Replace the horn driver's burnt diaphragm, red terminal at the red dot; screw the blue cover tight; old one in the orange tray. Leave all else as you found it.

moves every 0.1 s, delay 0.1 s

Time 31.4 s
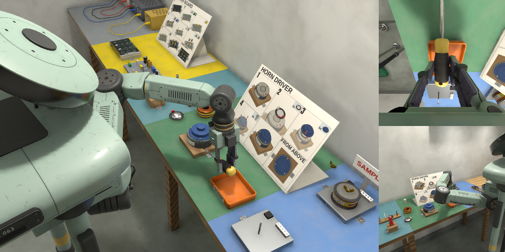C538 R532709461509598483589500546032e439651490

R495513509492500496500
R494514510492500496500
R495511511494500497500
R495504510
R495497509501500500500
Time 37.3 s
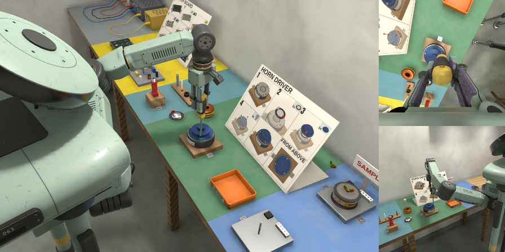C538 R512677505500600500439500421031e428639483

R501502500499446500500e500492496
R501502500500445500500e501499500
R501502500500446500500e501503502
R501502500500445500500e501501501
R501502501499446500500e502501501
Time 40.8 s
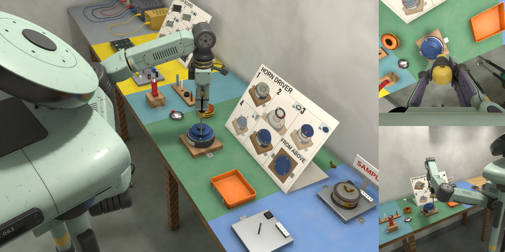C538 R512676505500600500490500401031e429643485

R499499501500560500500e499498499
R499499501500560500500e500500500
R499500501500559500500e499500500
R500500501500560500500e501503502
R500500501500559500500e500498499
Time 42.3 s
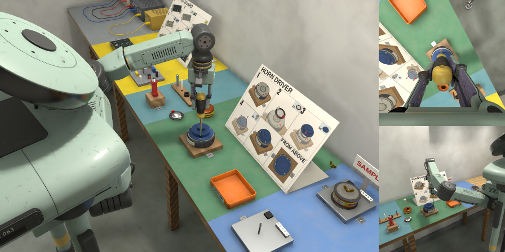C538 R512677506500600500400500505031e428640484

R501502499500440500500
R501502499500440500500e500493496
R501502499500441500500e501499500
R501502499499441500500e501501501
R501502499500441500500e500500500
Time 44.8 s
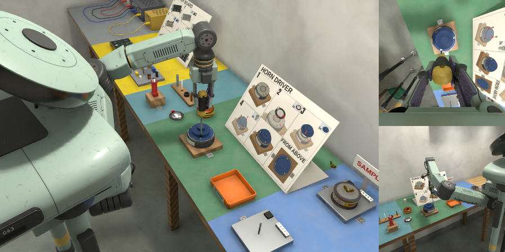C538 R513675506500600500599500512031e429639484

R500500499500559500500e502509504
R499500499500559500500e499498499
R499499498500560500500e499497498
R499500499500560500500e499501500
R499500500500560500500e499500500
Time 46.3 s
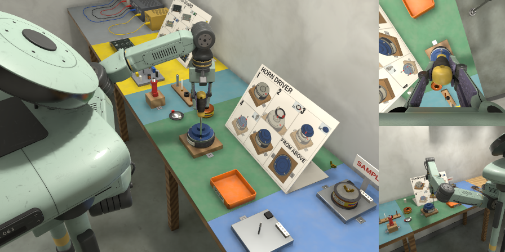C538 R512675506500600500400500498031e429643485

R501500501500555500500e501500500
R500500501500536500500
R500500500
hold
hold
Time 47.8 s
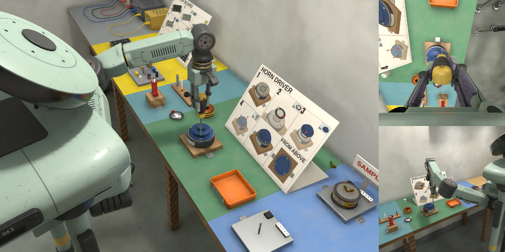C538 R512677506500600500419500442031e427635481

R501502499500440500500e500504502
R501502500499442500500e501503501
R501502500499440500500e501504502
R501502499500439500500e501500500
R501502500500440500500e501501501
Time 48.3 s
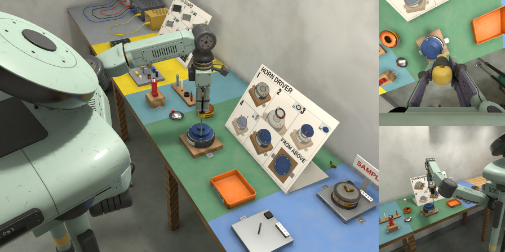C538 R513677505500600500516500401031e428635481

R501502500499440500500e500500500
R501502501499439500500e501503502
R501502501500440500500e501499500
R501502501500439500500e501502501
R500502501500440500500e500502501
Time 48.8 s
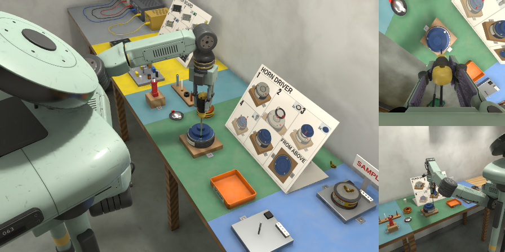C538 R513677506500600500596500473031e428634481

R500502501499441499500e501503502
R500502502499439499500e499500500
R500502501500440500500e499501500
R500501501500445500500
R500498501500465500500
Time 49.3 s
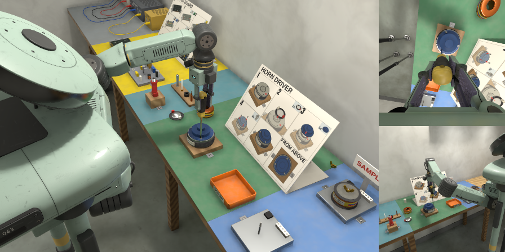C538 R513677506500600500568500574031e428634481

R500495500500491500500
R500495499500523500500
R501497499500547500500
R501500499500557500500
R500500499500560500500
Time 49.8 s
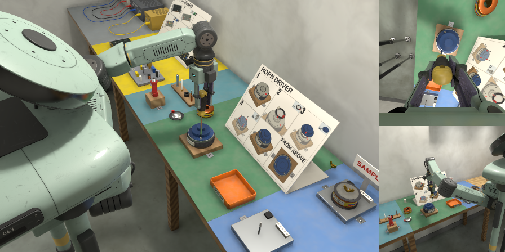C538 R513675506500600500584500554031e429635481

R500500499500559500500
R500500499500559500500
R500500499500559500500e502506503
R499500499500560500500e500500500
R499499499500559500500
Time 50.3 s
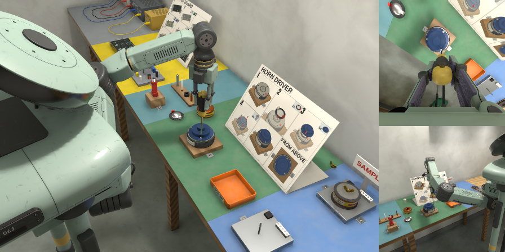C538 R513675506500600500585500448031e430643485

R499500499500560500500e499500500
R499500500500560500500e499498499
R498499500500559500500e498496498
R499500500500560500500e499501500
R499500500500560500500e498498499
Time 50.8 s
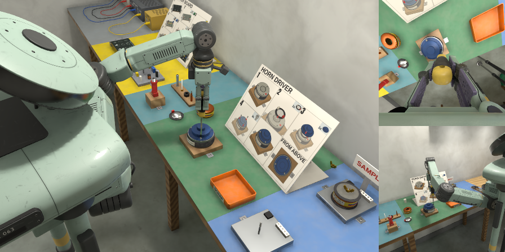C538 R512675505500600500491500400031e429643485

R499500500500561500500
R499499501500560500500e499499499
R500500501500560500500e500500500
R499500501500560500500e499496498
R500500501500559500500e500501500
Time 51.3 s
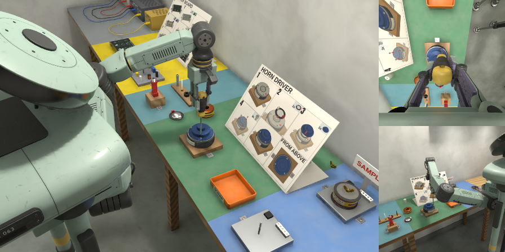C538 R512675506500600500406500466031e429643485

R500499502500560500500e500498499
R501500502500560500500e501501501
R500500501500557500500
R500503500500535500500
R500505500500508500500
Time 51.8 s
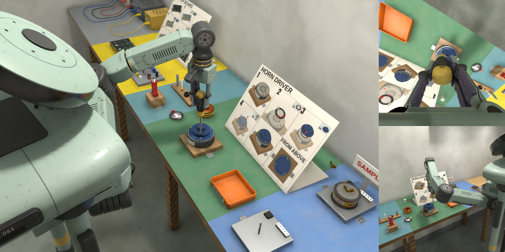C538 R512675506500600500424500565031e429644486

R500504500500477500500
R499503499500453500500
R499502498500443500500e495483492
R500502499500441500500
R500502499499440501500e499487494
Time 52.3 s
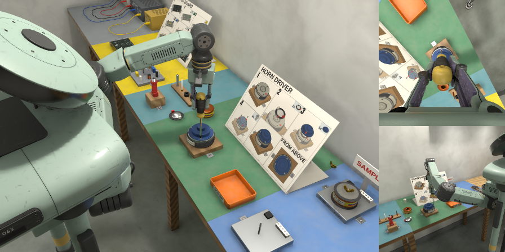C538 R512677506501600500400501505031e428641484

R501502499499440500500
R501502498500440500500
R501502498500441500500e500494497
R501502499500440500500e501502501
R501502500499440500500e502503502
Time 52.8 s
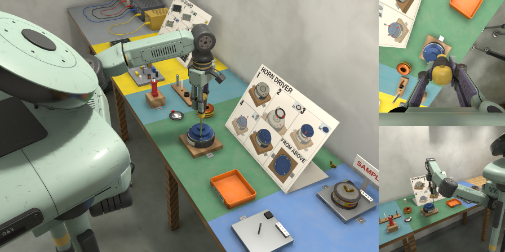C538 R512676505500600501452501412031e427634481

R501502500499440500500e502504503
R501502500499440500500e501501501
R502502500499440500500e501501501
R502502500500441500500e501500500
R501502500500440500500e501503502
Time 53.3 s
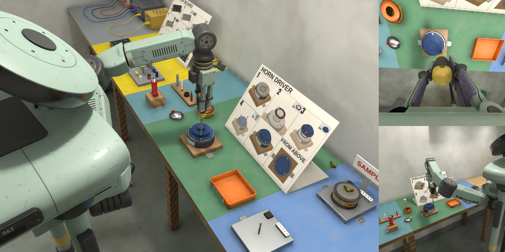C538 R513676505500600500558500419031e428635481

R501502501499441499500
R501502501499440499500e500502501
R501502501500441500500e501504502
R501502501500440500500e501504502
R500502501499441499500e499501500
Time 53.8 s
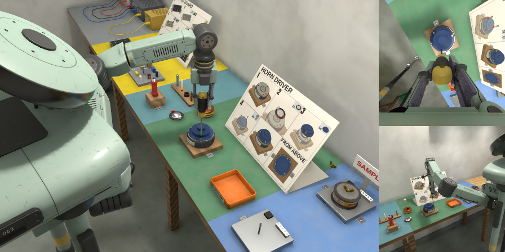C538 R513676506500600500600500506031e428635481

R499502501500440499500e498501500
R499502501500444500500
R500502501499465500500
hold
hold
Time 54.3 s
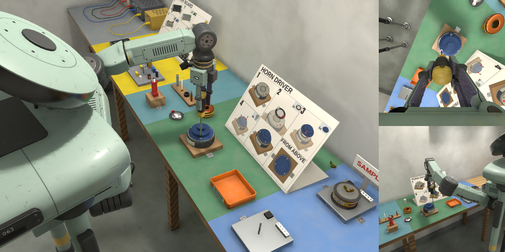C538 R513676506500600500550500586031e428632480

R500502500500500500500
hold
hold
R500498500
R501495500500505500500
R501495499500526500500
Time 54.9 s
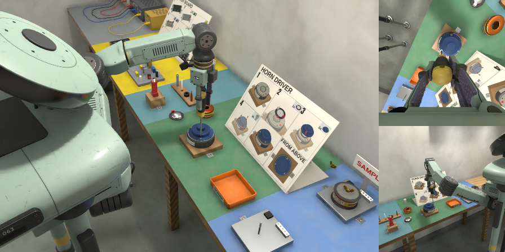C538 R513676506500600500550500587031e428632480

R501498499500548500500
R501500499500559500500e503522512
R500500499500558500500
R500500498500560500500
R500500499500560500500
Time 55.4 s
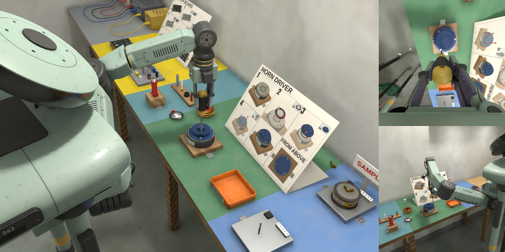C538 R513675506500600500597500523031e429640484

R500500499500559500500e501503501
R499500499500560500500e499498499
R498499499501559500500e498497498
R499499500500559500500e499500500
R499500500500559500500e499498499
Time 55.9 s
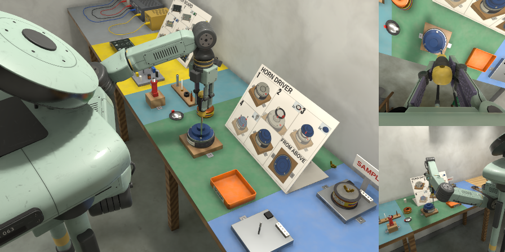C538 R513675505500600500563500422031e429643485

R499500500500560500500
R498500500500561500500e499501500
R499500500500560500500e499500500
R499499500500560500500e498496498
R499499501500559500500e500500500
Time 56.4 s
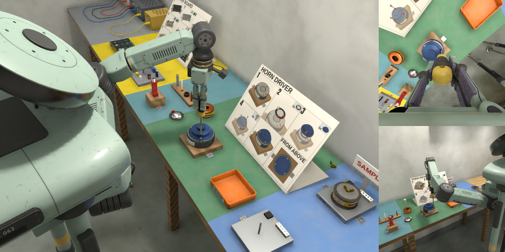C538 R512675505500600500457500410031e429643485

R499500502500560500500e499498499
R500500501500560500500e501502501
R500499501500560500500e500498499
R501500501500560500500e501500500
R500500501500559500500e500498499
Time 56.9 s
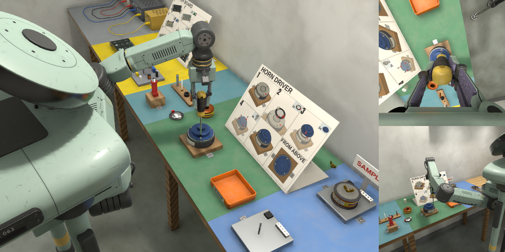C538 R512675506500600500400500499031e429643485

R501501501500555500500e500500500
R500502501500536500500
R500505500500510500500
R500505499501477500500
R500503499500453500500
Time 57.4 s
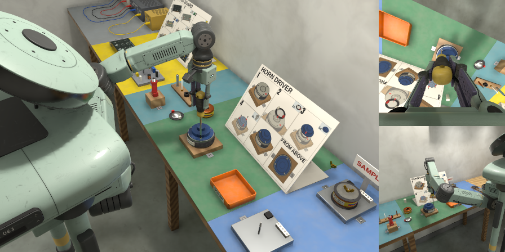C538 R512676506500600500425500566031e429644485

R499502499500443500500
R500502499500441500500e497488494
R500502499500440500500
R500502499499439500500
R500502499499440500500e499494497
